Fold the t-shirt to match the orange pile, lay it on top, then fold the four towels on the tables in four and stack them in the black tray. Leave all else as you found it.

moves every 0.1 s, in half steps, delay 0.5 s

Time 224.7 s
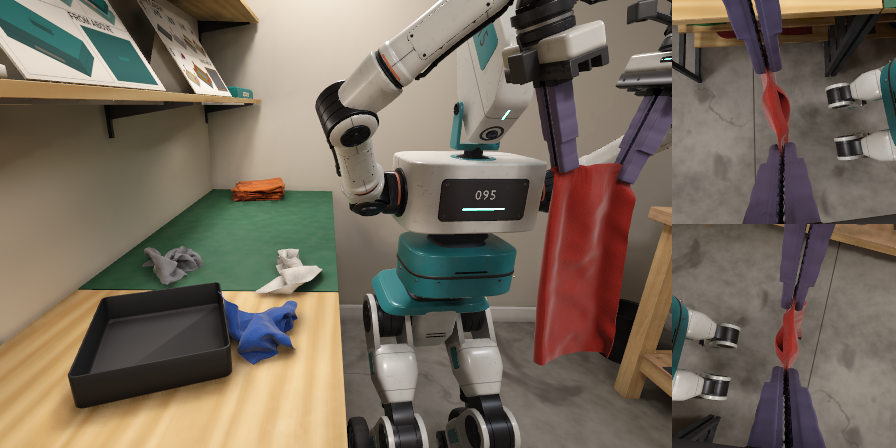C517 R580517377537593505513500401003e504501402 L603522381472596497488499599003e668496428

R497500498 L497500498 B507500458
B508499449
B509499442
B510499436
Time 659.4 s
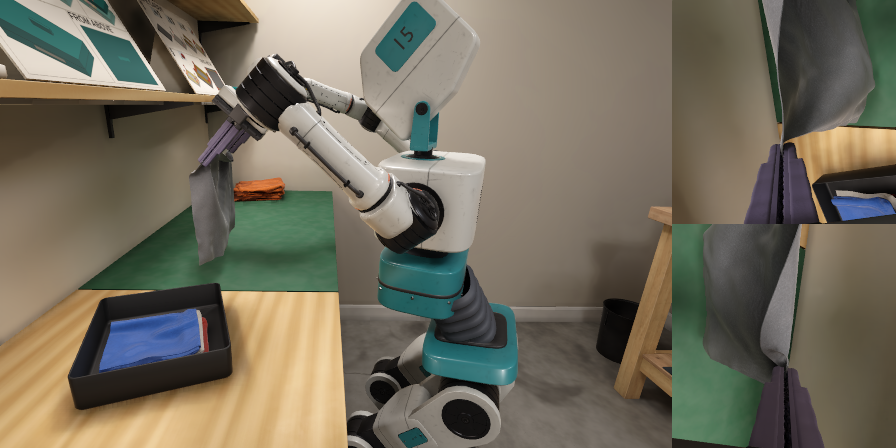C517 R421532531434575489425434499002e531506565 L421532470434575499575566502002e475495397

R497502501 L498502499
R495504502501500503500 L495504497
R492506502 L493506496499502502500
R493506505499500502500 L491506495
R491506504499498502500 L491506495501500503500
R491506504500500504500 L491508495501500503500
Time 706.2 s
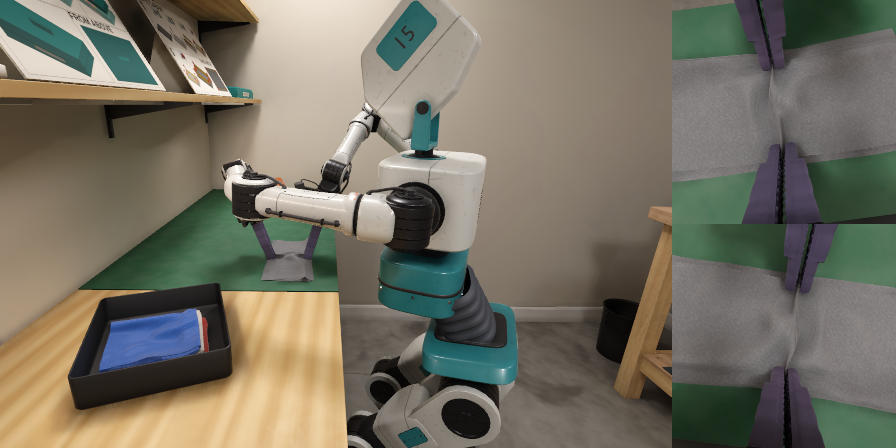C517 R480607506471596499495500600003e530506565 L454607505534594502505500400004e458544434

hold
R500506500
L502512501
hold
L501510503
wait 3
L502512501
hold
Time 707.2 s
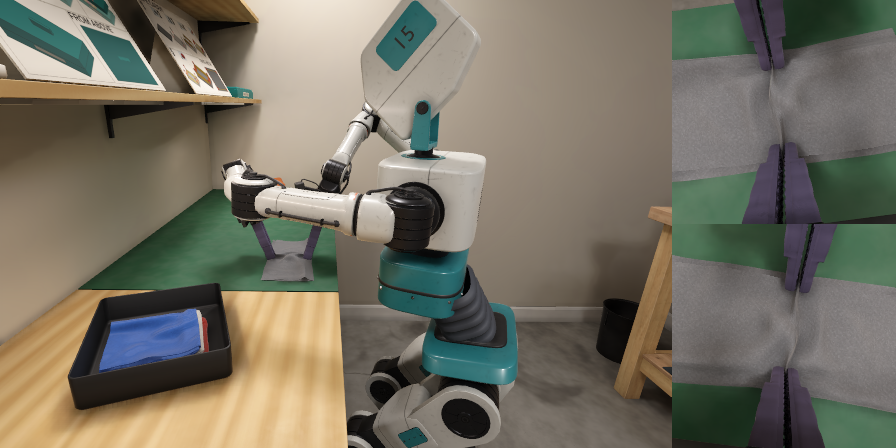C517 R480607506471596499496500600003e530506565 L454607505534594502505500400004e458544434

hold
L501510503
hold
hold
L502512501
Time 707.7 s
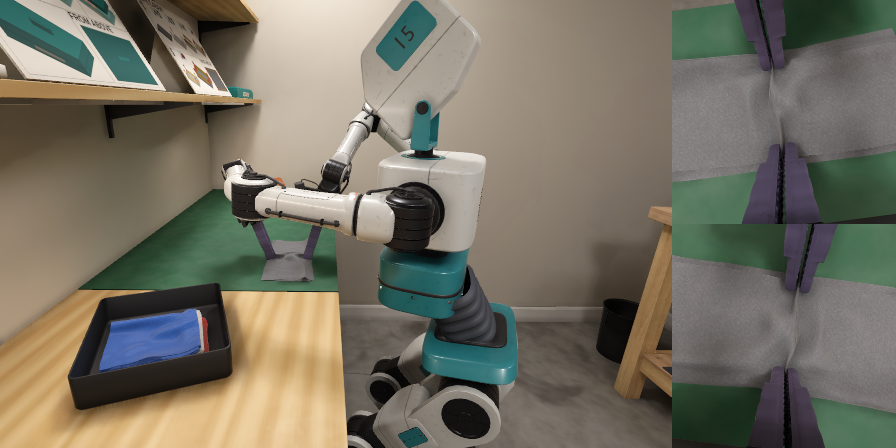C517 R480607506471596499496500600003e531506565 L454607505534594502505500400004e458544434

hold
L501510503
hold
hold
hold
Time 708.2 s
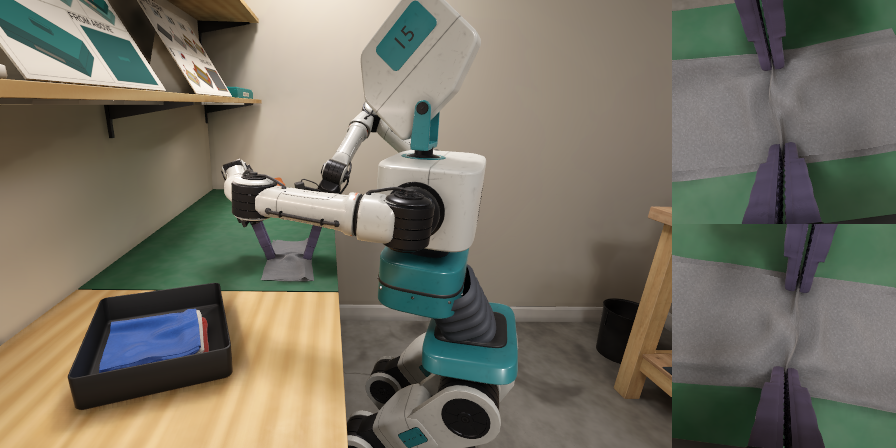C517 R480607506471596499496500600003e531506565 L454607505534594502505500400004e458544434

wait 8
L499508502
hold
L501510503
hold
hold
hold
R500500500 L499502502
R500492500 L499496502
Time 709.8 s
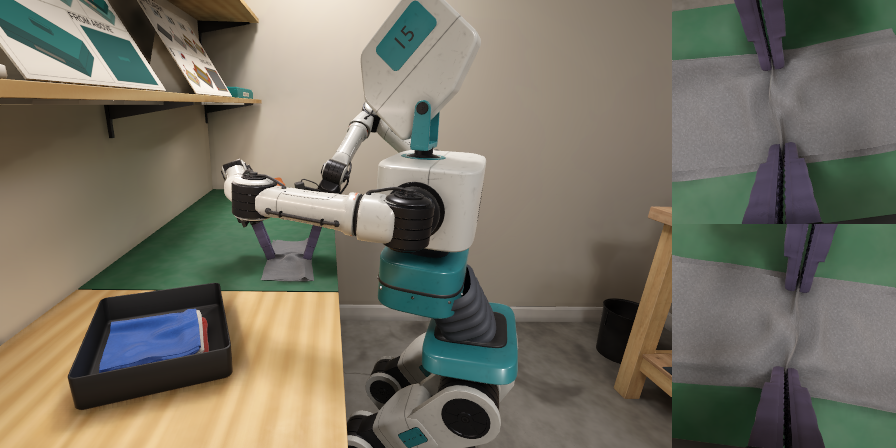C517 R480607506471596499496500600003e531506565 L454607505534594502505500400004e458544434

R498484499 L499486502
R500478500 L500478500
R502476501501500498500 L500476500
R500474500 L500474500
R498472499 L500472500
R499472502 L500470500499502502500
R500468500 L498468499
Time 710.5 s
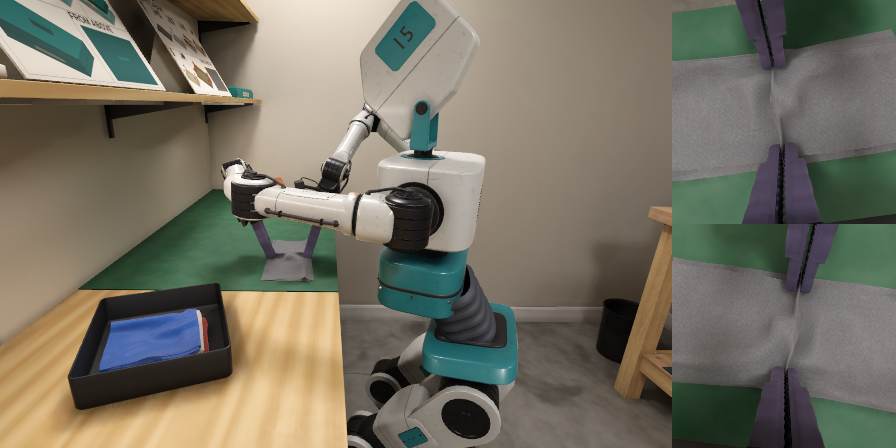C517 R480605506472596499496500600002e531505565 L454606506534594502505500400004e458543434

R500466500 L500466500
R500464500 L501466498
R502464501499500497500 L500462500
R500460500499498497500 L500460500502496501500
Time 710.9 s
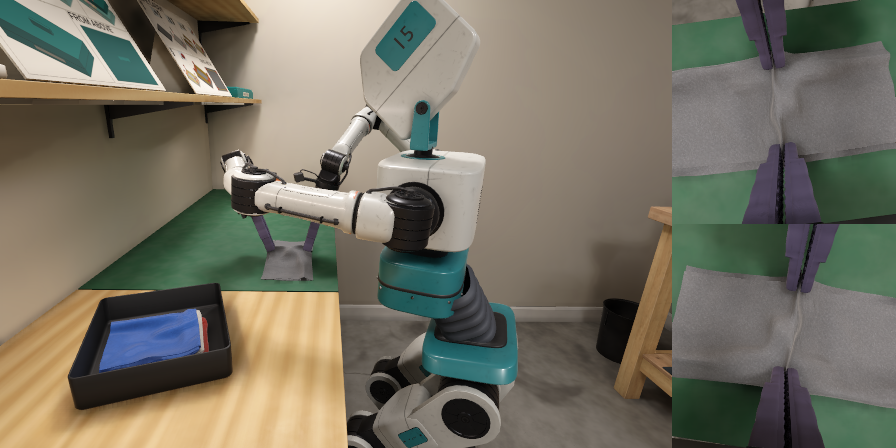C517 R480601506472596499495500600002e534503565 L454601505534594502505500400004e458540434

R499456502500494500500 L499458497500494500500
R499454502500492500500e521488503 L499454497500494500500
R499452502500492500500 L501452498500494500500
R499450502500492500500 L502450497500492500500
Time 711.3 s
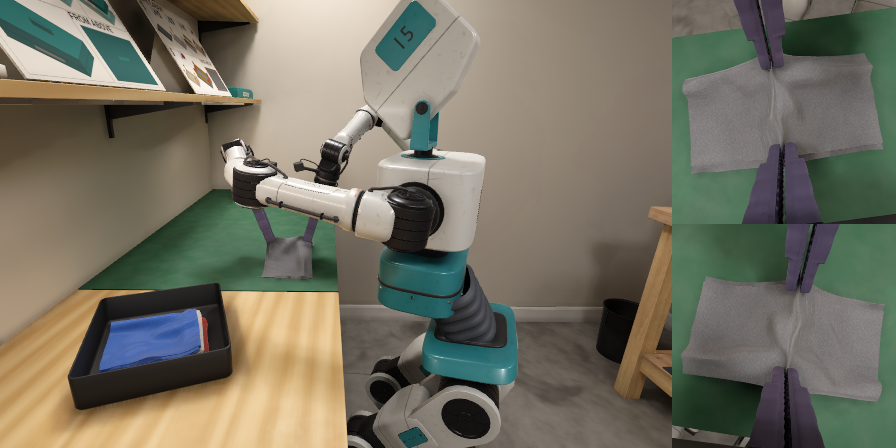C517 R480592506472596499496500600002e537501566 L454593505533594501504500400004e459537435

R500452504500494500500 L501450494500492500500
R499454506500494500500 L498452495500492500500
R499456506500490500500 L500456496501490498500
R496460507502484501500 L497460496503484499500
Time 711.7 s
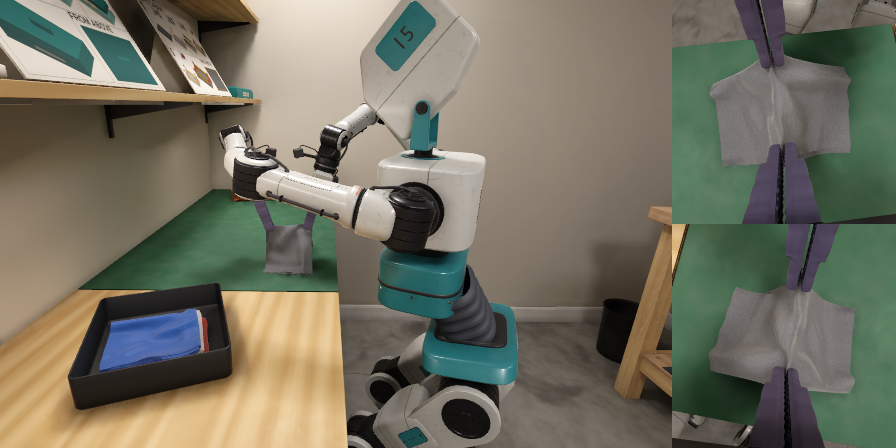C517 R480583507473596498492500600002e541499567 L454583505533594503508500400004e460532434

R491464511505478503500 L495464497503478502500
R485468515508472502500 L490466497505474503500
R478470520508470502500 L487468495508470502500
R472470521505470503500 L481470496508470502500
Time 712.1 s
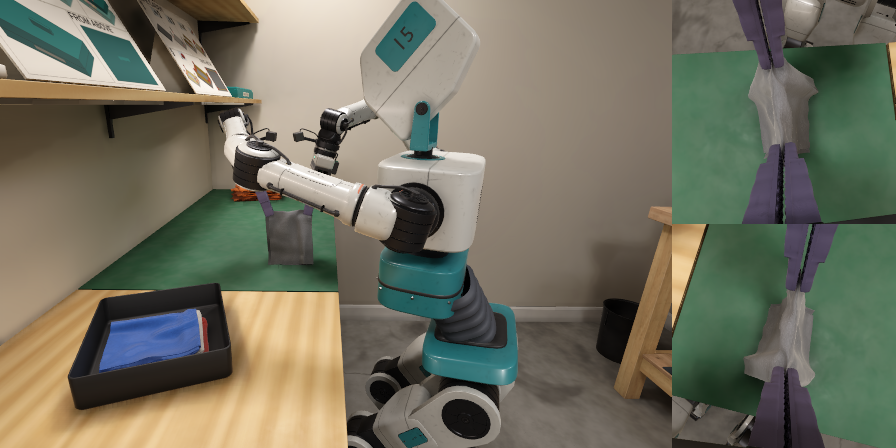C517 R480572508473596496487500599002e544498569 L454572504532594505514500401004e461527434

R468472524505472503500 L481472496506470501500
R466474527507472504500 L482476499506470501500
R466478527507472504500 L482476499507472504500e501482466
R472478526507472504500 L487476499507472504500
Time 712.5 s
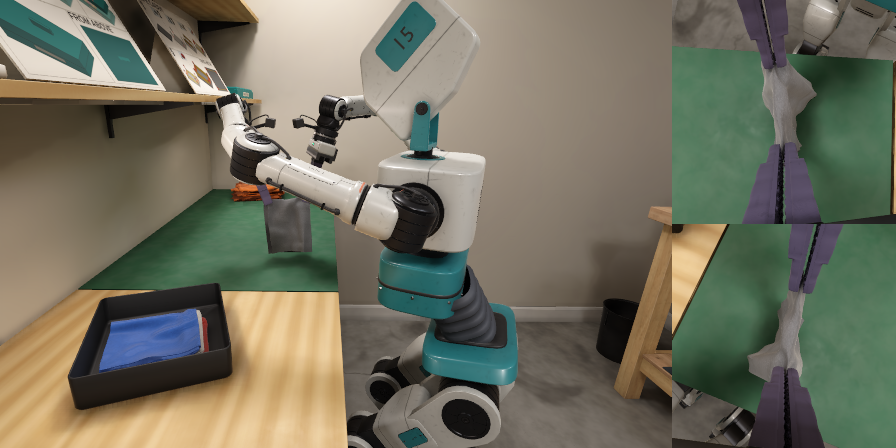C517 R479565509473596495474498596002e546498570 L453565503531595511526503403004e460523429

R475478525507472504500 L491478500507472504500
R476480523506472506500e501504503 L495480502506472506500
R477482524507474508500 L495482504505474507500
R479482525507474508500 L496482507505474507500
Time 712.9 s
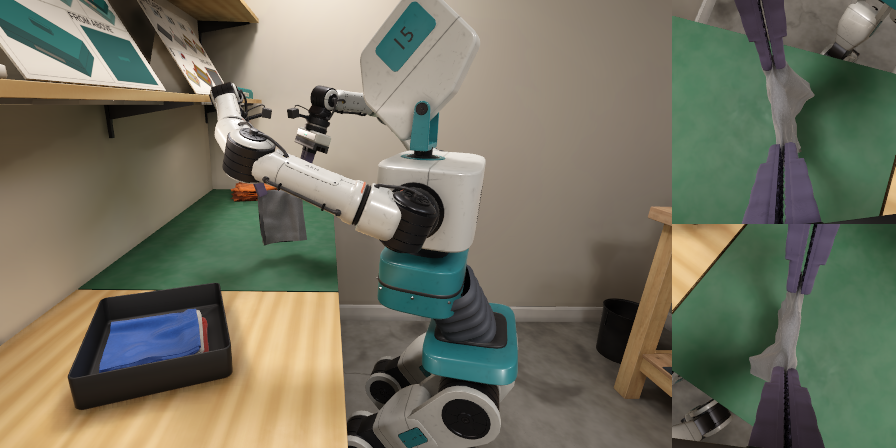C517 R472557515472596493451492587002e544501572 L449558503525594524550509414004e459521421

R479484525505476507500 L497484510506474506500
R480486523505476507500 L497486510506476506500
R483486522505478507500 L499486511505478507500
R484486521505480507500 L499488511505480507500
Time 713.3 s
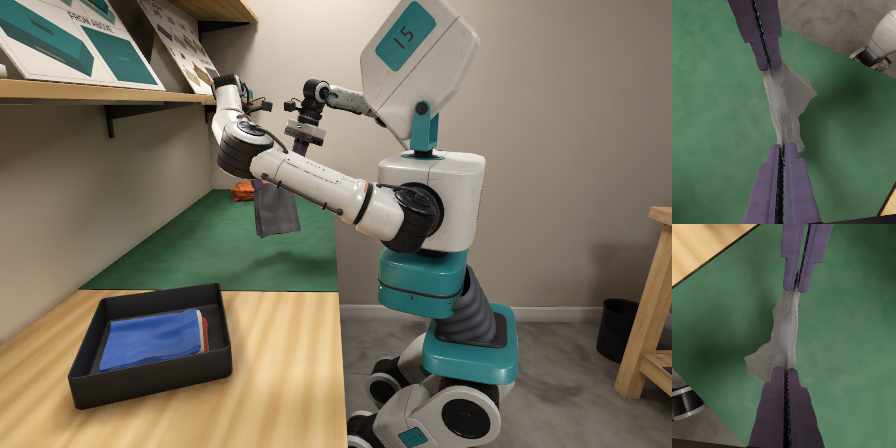C517 R466553520471595492436487575002e543502572 L447554503517593532564514425004e460517414

R484488521503480506500 L499488511504480505500
R485492519504482505500 L499490511504482505500
R486494517504484505500 L502492513504484505500
R488492516504486505500 L501492510504484505500
